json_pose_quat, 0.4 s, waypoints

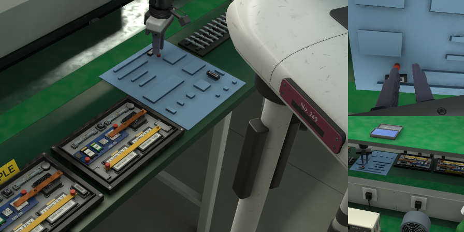R 839 3 44, 1 1 -100, -67 74 0, 21. Base. Camera -419 656 1040, 64 -38 -67, -44 -89 7
{"arm": {"position": [0.839, 0.003, 0.044], "rotation": [0.004, -0.360, 0.933, 0.002], "gripper": 0.021}, "base": [0.000, 0.000, 0.000]}

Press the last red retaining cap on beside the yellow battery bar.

{"arm": {"position": [0.853, -0.008, 0.043], "rotation": [0.006, -0.339, 0.941, 0.000]}}
